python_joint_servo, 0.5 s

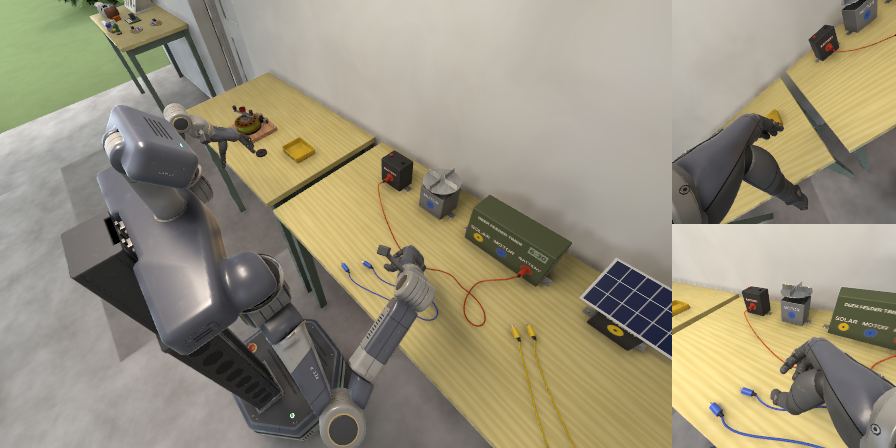R joints 86 56 -75 107 90 -70 14, 434 -235 123, -10 61 -79, 99 17 0, 15, tips 15 26 125, 16 68 126, 6 43 74, -10 40 66, -21 39 59. L joints -76 -66 140 125 89 -107 8, 287 393 230, 0 0 -100, -100 0 0, 96, tips 15 12 123, 21 -106 124, 4 -106 125, -13 -107 122, -28 -104 102. Torso joints 570. Base. Camera 73 -593 925, 31 56 -77, 78 -61 -12
right.servo_j([1.508, 0.975, -1.317, 1.865, 1.576, -1.228, 0.244])
right.gripper.move(0.015)
right.move_thumb(0.015, 0.026, 0.125)
right.move_index(0.016, 0.068, 0.126)
right.move_middle(0.006, 0.043, 0.074)
right.move_ring(-0.010, 0.040, 0.066)
right.move_little(-0.021, 0.039, 0.059)
left.servo_j([-1.321, -1.156, 2.438, 2.179, 1.547, -1.868, 0.138])
left.gripper.move(0.096)
left.move_thumb(0.015, 0.012, 0.123)
left.move_index(0.021, -0.106, 0.124)
left.move_middle(0.004, -0.106, 0.125)
left.move_ring(-0.013, -0.107, 0.122)
left.move_little(-0.028, -0.104, 0.102)
torso.move(0.570)
base.move(0.000, 0.000, 0.000)

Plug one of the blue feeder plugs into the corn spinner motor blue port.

right.servo_j([1.543, 0.839, -1.474, 1.915, 1.408, -1.140, 0.251])
right.move_index(0.015, 0.068, 0.126)
right.move_little(-0.022, 0.039, 0.059)
